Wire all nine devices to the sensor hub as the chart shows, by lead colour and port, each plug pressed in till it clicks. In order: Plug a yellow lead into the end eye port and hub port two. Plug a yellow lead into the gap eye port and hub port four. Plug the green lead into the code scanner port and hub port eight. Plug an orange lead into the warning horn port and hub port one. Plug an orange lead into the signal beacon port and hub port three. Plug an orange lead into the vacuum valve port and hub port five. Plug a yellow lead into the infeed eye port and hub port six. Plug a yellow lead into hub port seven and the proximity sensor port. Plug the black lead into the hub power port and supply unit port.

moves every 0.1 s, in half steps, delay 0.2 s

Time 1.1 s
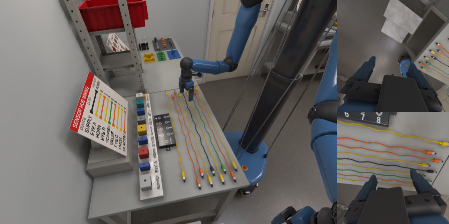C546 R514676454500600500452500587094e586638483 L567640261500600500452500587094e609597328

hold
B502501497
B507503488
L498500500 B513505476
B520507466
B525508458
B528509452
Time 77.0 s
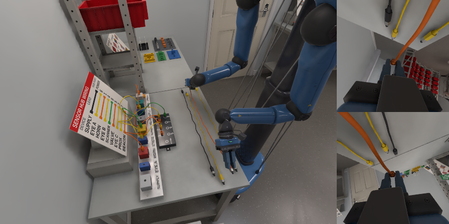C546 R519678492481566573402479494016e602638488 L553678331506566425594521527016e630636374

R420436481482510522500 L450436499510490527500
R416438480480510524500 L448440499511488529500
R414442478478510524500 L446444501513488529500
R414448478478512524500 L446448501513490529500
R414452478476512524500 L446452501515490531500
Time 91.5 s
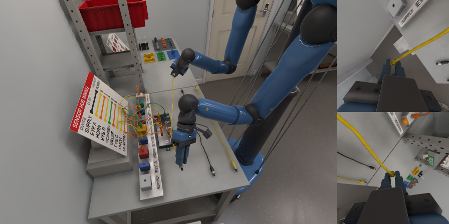C546 R494649480463579549422445531016e582639478 L496649323482580443563554556016e580635370

R473480464472510521500 L436480502521490528500
R474486458470510521500 L438484506521490528500
R477490450470510519500 L442490507523490528500
R483494441469512517500 L447494513525490528500
R488498433467512515500 L451496518524488526500
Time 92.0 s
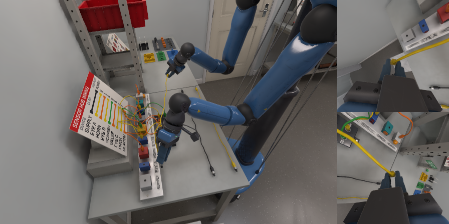C546 R486643470451581531439442554016e578638476 L478644323464582455540557572016e570631366

R493502420467512513500 L458502524526488524500
R498506410467512511500 L464506527528488522500
R503512401467514509500 L473510533528486520500
R509518397466514507500 L477514536528486518500
R513526394468514505500 L483520538529484513500
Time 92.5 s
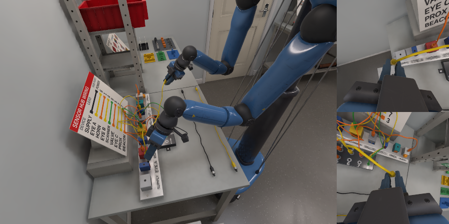C546 R484644448443581513454456577016e577638474 L466644329450582470519543588016e566629364

R515536398468516501500 L489526539529484511500
R515550404468518499500 L491534537529482509500
R514562414468520499500 L493540533529480507500
R512576431470522497500 L497550528529480505500
R509590449473520494500 L500560522527480506500
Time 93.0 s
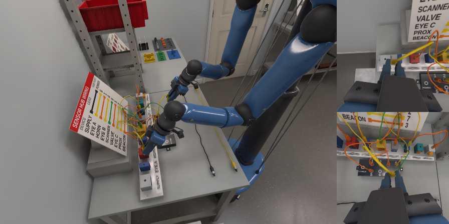C546 R487654420442581498469481593016e577638470 L462652340444582484499518598016e568630365

R507596467480516496500 L499566514518484504500
R505596484488510499500 L501570508510488501500
R503584494494504501500 L500566504
R502568500 L500556500
R496552502 L496542498
